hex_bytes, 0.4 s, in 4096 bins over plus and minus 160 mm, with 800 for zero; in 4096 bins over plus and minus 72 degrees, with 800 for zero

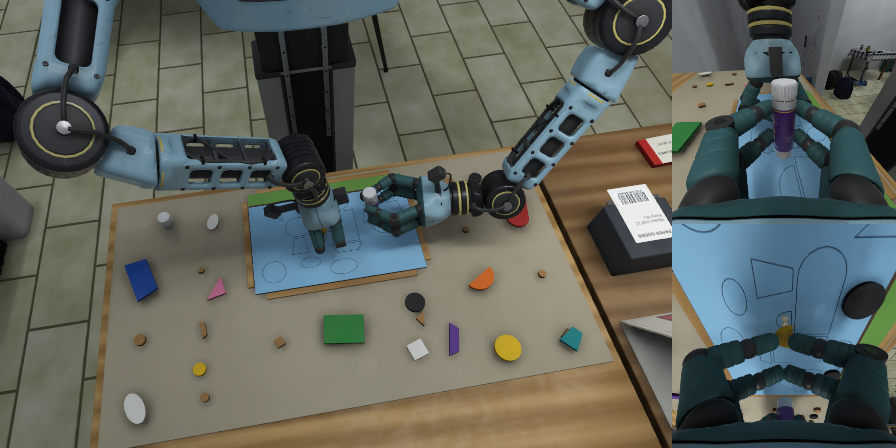R -26 776 439, 19 98 3, -16 0 99, 7, tips 19 -12 109, 19 11 108, -19 6 108, -19 -7 108. L 52 712 453, -98 17 1, 1 0 100, 16, tips 18 16 130, 19 -16 130, -19 -16 130, -19 16 131. Base. Camera 805, -2 86 50, 100 2 0

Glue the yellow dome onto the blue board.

8387EF8AB800800800F93800800800800800800800800800800800800800800800800800800FDC800800800800800800800800800800800800800800800
